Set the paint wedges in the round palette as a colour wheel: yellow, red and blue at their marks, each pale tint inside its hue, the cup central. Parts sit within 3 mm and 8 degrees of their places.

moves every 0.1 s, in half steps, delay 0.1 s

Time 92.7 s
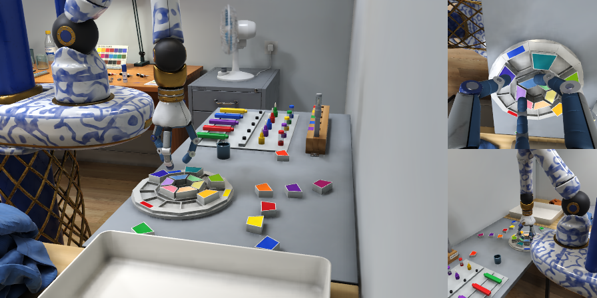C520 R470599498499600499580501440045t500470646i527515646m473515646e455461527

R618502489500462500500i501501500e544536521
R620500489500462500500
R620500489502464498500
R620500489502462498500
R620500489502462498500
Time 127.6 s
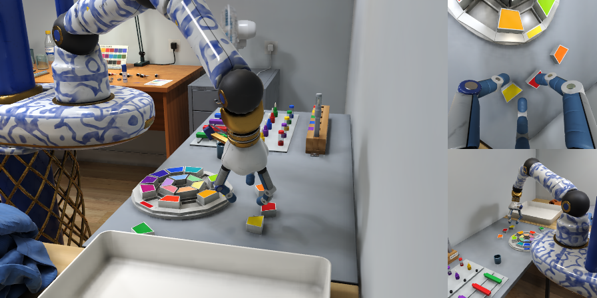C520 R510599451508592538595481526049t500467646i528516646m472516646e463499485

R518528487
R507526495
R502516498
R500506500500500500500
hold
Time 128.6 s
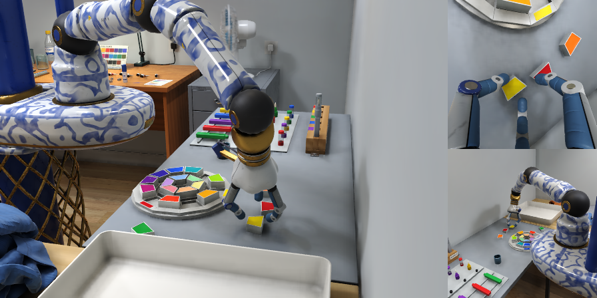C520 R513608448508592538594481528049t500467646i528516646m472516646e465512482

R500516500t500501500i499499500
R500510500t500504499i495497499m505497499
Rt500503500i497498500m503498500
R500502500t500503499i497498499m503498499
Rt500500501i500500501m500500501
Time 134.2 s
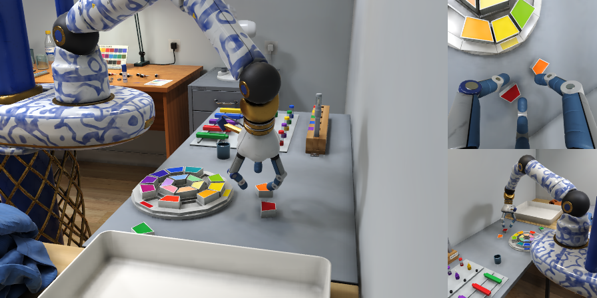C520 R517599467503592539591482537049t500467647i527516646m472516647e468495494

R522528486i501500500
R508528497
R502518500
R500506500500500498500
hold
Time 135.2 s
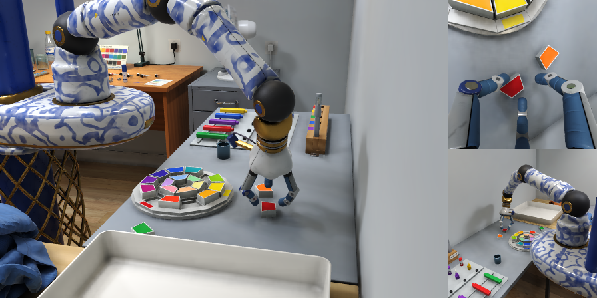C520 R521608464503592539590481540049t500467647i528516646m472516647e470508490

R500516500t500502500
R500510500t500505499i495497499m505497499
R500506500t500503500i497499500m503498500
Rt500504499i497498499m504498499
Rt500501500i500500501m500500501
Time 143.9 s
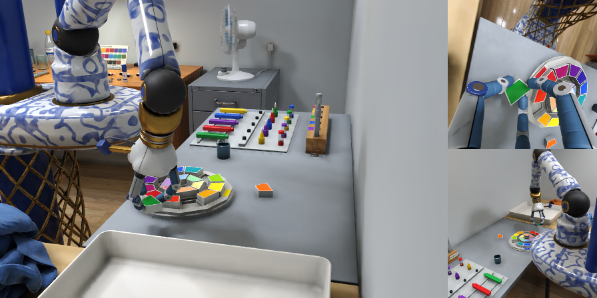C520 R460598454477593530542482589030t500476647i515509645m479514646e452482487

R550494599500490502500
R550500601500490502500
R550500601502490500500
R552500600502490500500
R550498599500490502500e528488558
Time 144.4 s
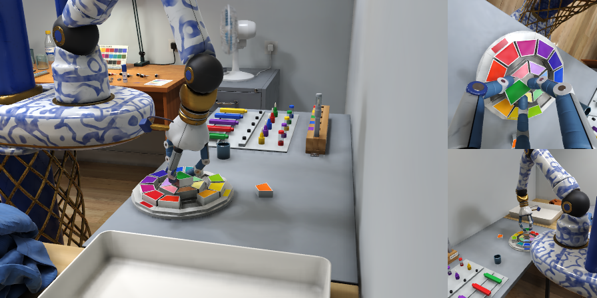C520 R475597481474592528534482592030t500476647i515509645m479514646e458475502

R547498593500490502500e528492556
R543500584500492500500t500505498m504494498
R531506564500494500500
R521510541502496500500
R512516520502498500500
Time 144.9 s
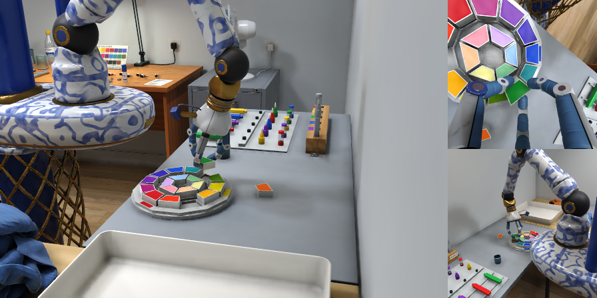C520 R485598501471592525527483595029t500476647i515509645m478514646e464475513

R503518506
R500512500
hold
hold
hold
R500508500500500498500
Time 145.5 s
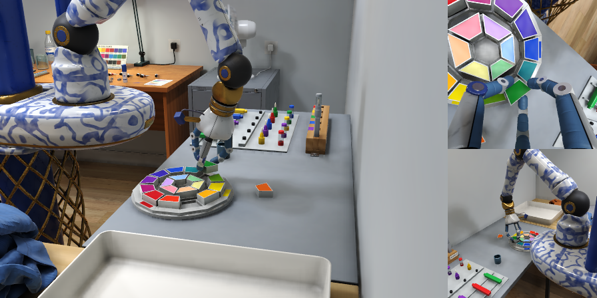C520 R485601501471592526527482595029t500476647i515509645m478514646e466476512

R500516500
R500520500500500498500
R500518500
R500516500
R500514500t500503499m503495499
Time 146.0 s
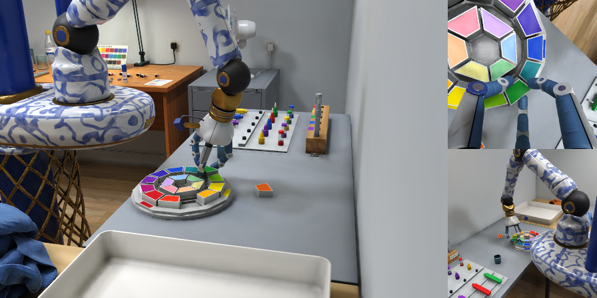C520 R485605502472593525527482595029t500476647i515509645m478514646e467479511

R500510500t500501500m501498500
Rt500499500m499500500
R500502500t500498500i501501500m499501500
Rt500498500i502501500m498501500
Rt500497500i503502500m498501500
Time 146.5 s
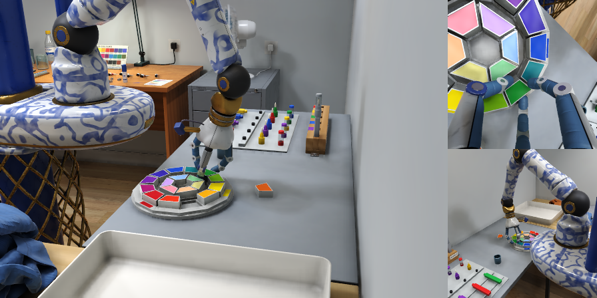C520 R485607502472593525527482595032t500474647i516509645m477515647e468480510

Rt500498500m498501500
R498498500i503502501m499500500
R498482498m500499500
R504466497t500497500i503502500m499500500
R519462493500508500500t500495500i507504501m497501500
R542468484500520498500i507504501m496501500
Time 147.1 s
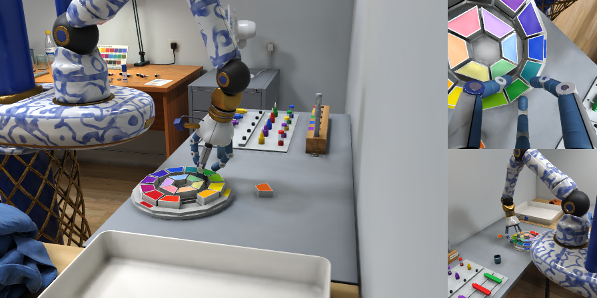C520 R485604501472593525527482595038t500472647i520512645m476515647e466478511

R574480471500536498500i506503501
R599494460500548500500i504502501e525544483
R610500456502552500500e530558476
R606504459502552500500e530564474
R584512467502542500500
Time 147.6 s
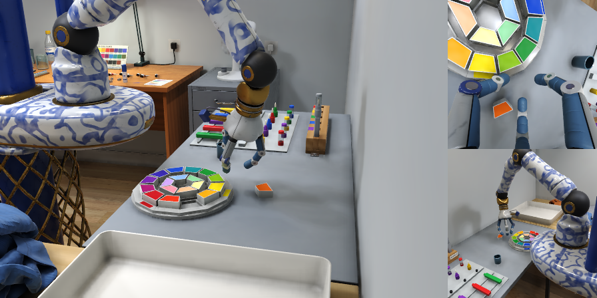C520 R510599492484593534561482577049t500467647i527516647m472516647e472489506

R555522478502528500500
R528528487502514498500
R510528496
R500518500
hold
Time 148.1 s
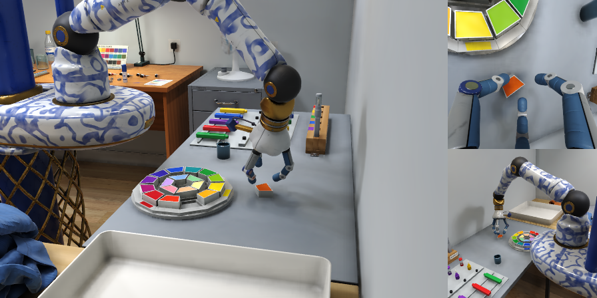C520 R520605488491592538573481565049t500467647i528516647m472516647e474497503

R500500500
hold
R500500500500502500500
R500506500
R500512498500504500500
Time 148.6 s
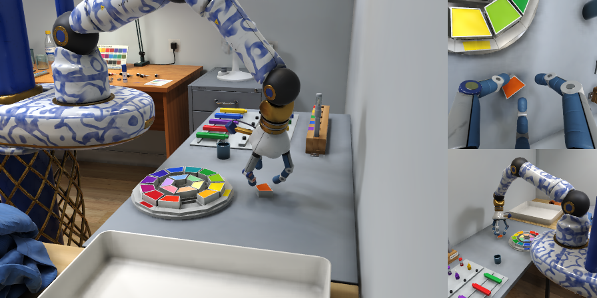C520 R520606488491592538574481564049t500467647i528516647m472516647e475498503

R500518500
R498520500t500503500i497498500m503498500
R500516500t500503499i497498499m503498499
R500512500t500505499i494497498m506497498
Rt500501500i499499500m501499500
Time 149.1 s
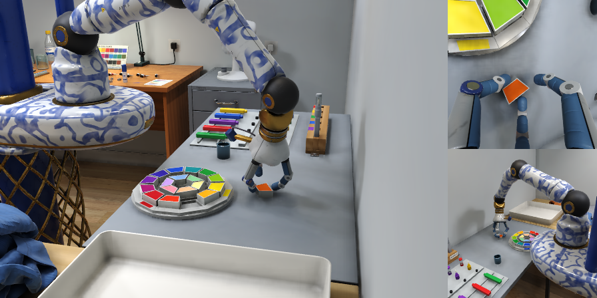C520 R520610488492592538575481563044t500470646i525515646m474515646e475500502

Rt500503499i496498499m504498499
Rt500501501i500500501m500500501
Rt500504501i497498501m503498501
Rt500503501m503498501
Rt500505500i496498500m504498500
Rt500503499i498498499m503498499
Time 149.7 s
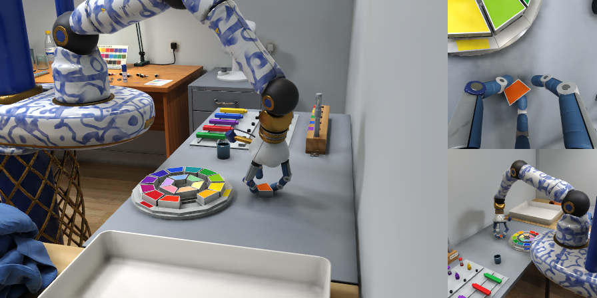C520 R520610488492592538575481563036t500474647i522513647m477513647e475501502

Rt500504498i497498498m504496497
Rt500506498i495497498m506494497
hold
hold
R500482500
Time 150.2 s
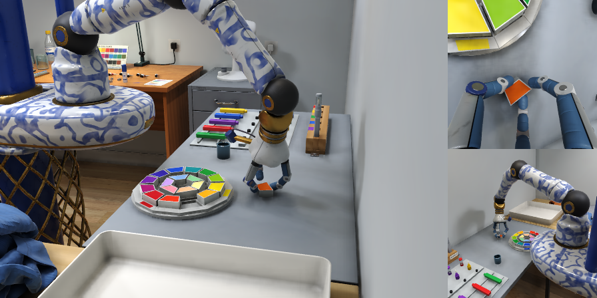C520 R520610488492592538575481563030t500476647i516509645m479514646e475501502

R498464498500502500500
R489452494496510501500
R480448487494522503500
R462458482492540503500
R447472475490556504500e468436514
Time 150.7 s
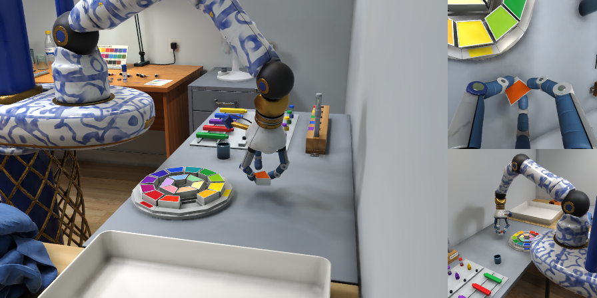C520 R517600486496593536582483554029t500476647i515509645m479514646e470488504

R438484468490566504500
R435494465490570502500
R433498463494572501500
R431498465498572498500
R433500465500572498500
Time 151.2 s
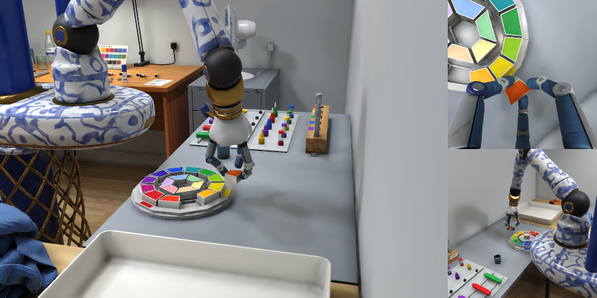C520 R500597477515595526599486494029t500476647i515509645m479514646e459474504

R433500467501572496500
R438498468505568495500m504493498e456476479
R442500472507562493500e460484479
R456506479507546495500
R471510485506530497500
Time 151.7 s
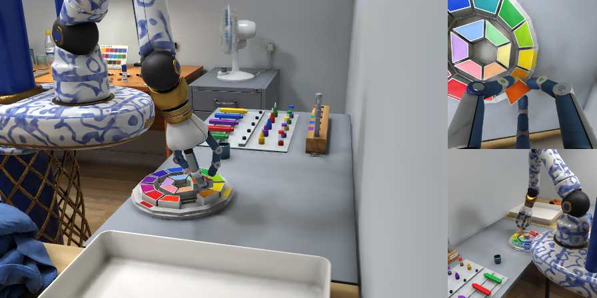C520 R483598468533593514575483436029t500476647i515509645m479514647e448469498

R486516492502514498500
R496520499
R500512500500500500500
hold
R500500500
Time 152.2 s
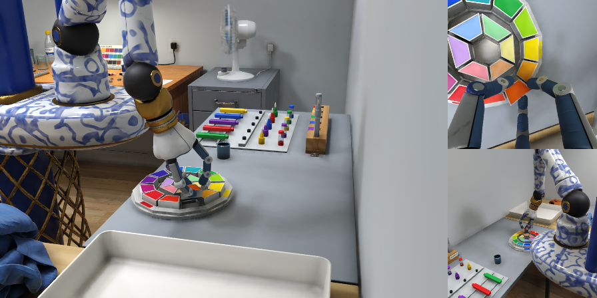C520 R481601467535593512568483429029t500476647i515509645m479514647e447471495

hold
hold
R498506500500498498500
R498514500497496496500
R498518500
R500518500
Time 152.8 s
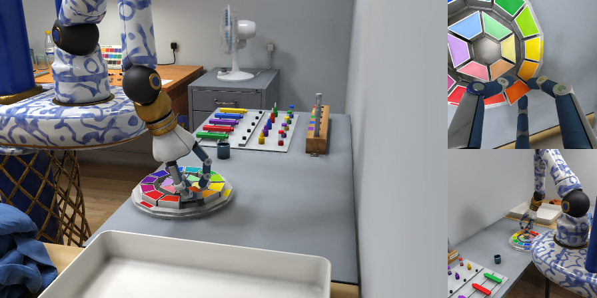C520 R481603467537592512569482430029t500476647i515509645m479514647e447472492

R500518500
R500514500t500504499m503495499
R500508500t500501500m501498500
R500504500t500499500m499500500
Ri501501500m499501500
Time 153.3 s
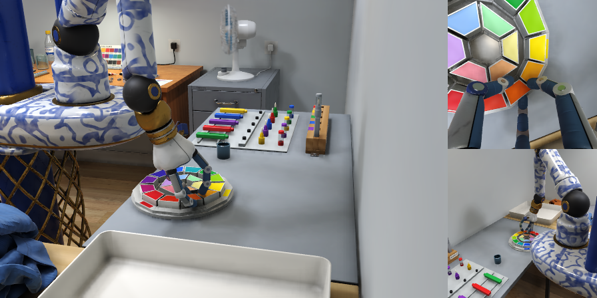C520 R481607467537592512569481430030t500475647i515509645m478514647e447474490

R500502500t500498500i502501500m498501500
Rt500498500i503501500
Ri502501500
R500496500
R500482500m501499500
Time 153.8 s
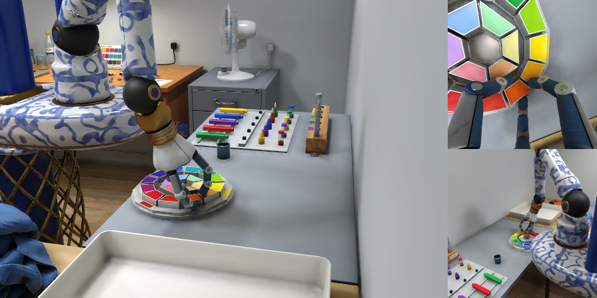C520 R481607467537592512569482430034t500473647i517510645m476515647e447475490

R500468500500502500500t500498500i504502501m499500500
R498468502503510506500t500497499i506504501
R494478503504520511500t500498500i506504502
R493490505505536519500i505503501m499500499
R489496506509550527500
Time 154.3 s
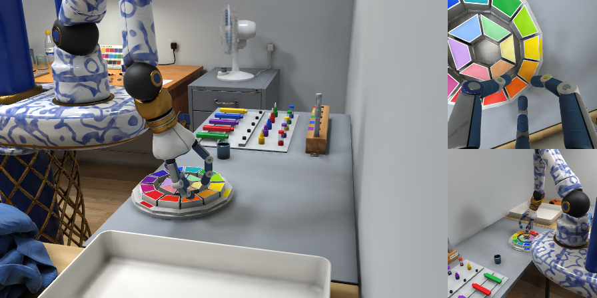C520 R480601467532594510562487422041t500470647i523513646m475515647e449470498

R487498506508560531500
R485498507504566534500m499500500
R485500509500564533500e564518576
R487502508497558529500
R491508506496546521500
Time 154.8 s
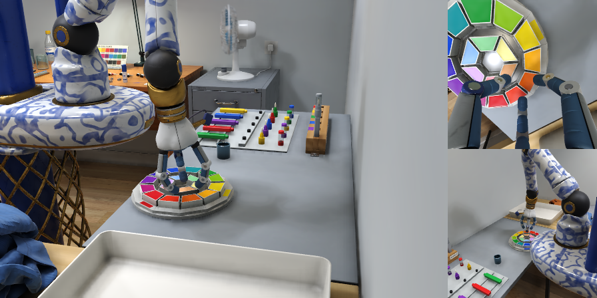C520 R476601469511599504517502401043t500470647i525514646m475515646e460471512

R494514501496530513500
R496518501497516507500
R498520500
R500524500500500502500
R502528500502500502500
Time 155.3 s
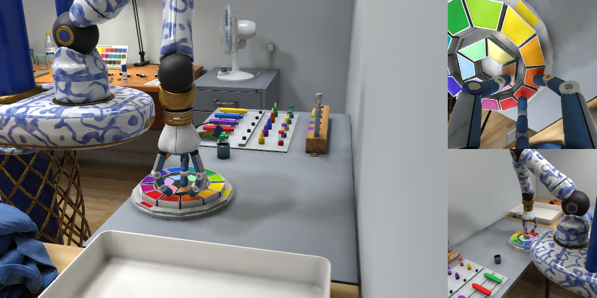C520 R474605469500600500492500400043t500470647i525514646m475515646e469478518

R500528502503500504500
R500528502503500504500i501500501
R500528500
Ri502501503m499500502
hold
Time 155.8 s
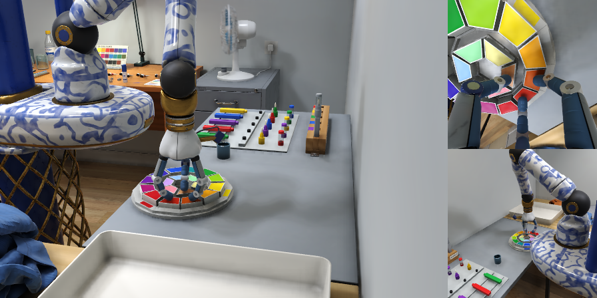C520 R474607469499600502491502400042t500471646i524514645m475515645e470479517

Ri503501503
hold
Ri503502503
R500524502i504502504
R500502502m498501503
R497480505500492502500i504503504
R480476512500460498500i505503503m498501501
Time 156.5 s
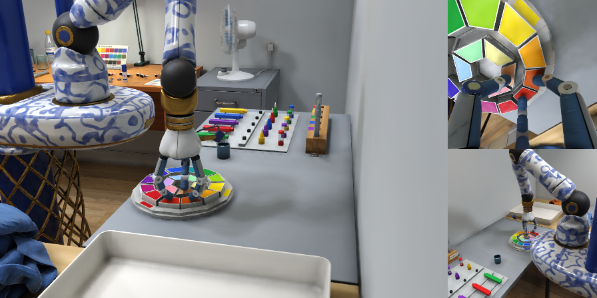C520 R474605469498600501494501400045t500470647i526515648m473515648e469478519

R463484519499426496500i500500499m501500499
R457496520499410496500i498499498m501499498
R457498522500408498500e456468471
R457498522500408500500i499499499e459474475
R461500519500414502500
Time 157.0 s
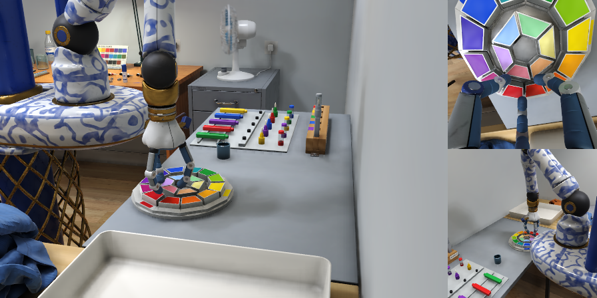C520 R463603475500600499567499425044t500470647i526515647m474514647e456467512

R475508510502446502500
R493516505
R498524502
R500528500502500502500
R500528500
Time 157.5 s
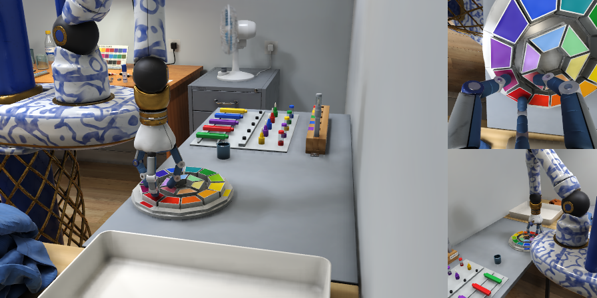C520 R460606476500600501583501444042t500470647i524514646m475514646e454468506

R500530500503502504500
Ri502501502m498501502
R500528500i503502502
Ri504502503
Ri504503503m497501503
hold
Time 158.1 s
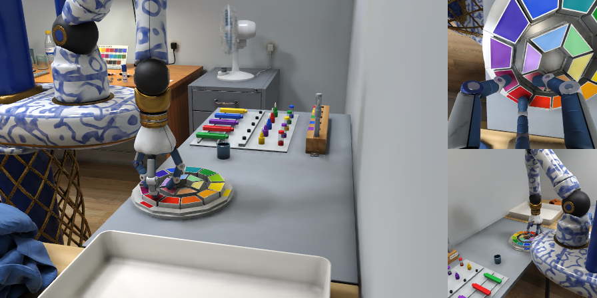C520 R460607476498600501582502443040t500471646i523513645m476515645e456469507

Ri505503504m496500504
R502524500
R502502500i506504504
R501478504502506500500i506505504m495501504
R498476521498538498500i506504503
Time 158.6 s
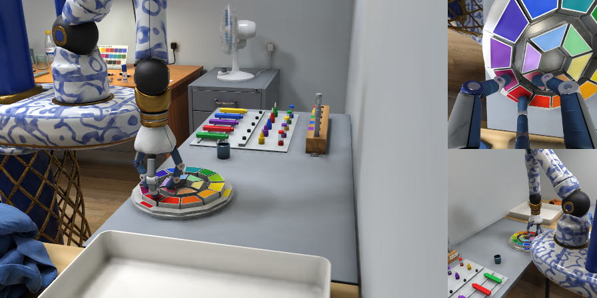C520 R460606476498600501582502443041t500470647i524514646m476514646e455469507

R495486540496574499500i499500500m500501500
R496496547498590500500i497498498m502500498
R498498547498592500500
R498498547500592500500
R496500545500584500500i499499499e513498540
